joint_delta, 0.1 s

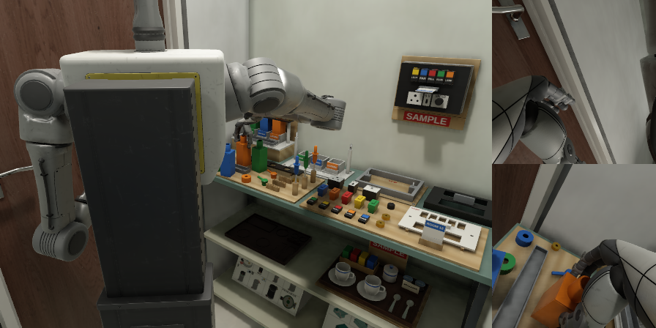R joints 48 52 -56 95 61 -50 14, 715 -230 111, 0 0 -100, 80 60 0, 49, tips 13 19 134, 25 83 135, 7 84 135, -11 44 71. L joints -6 9 -18 136 -129 -96 -123, 204 318 441, -28 33 90, 0 -94 35, 104, tips 9 10 133, 25 -112 135, 6 -113 135, -11 -113 131. Torso joints 801. Base. Camera -701 -161 612, 92 -5 -39, -6 -100 0

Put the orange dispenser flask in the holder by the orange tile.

R500500500501499500501494t500503500i500496500m500495500r500500500 L500501500500500500500500 B500500500
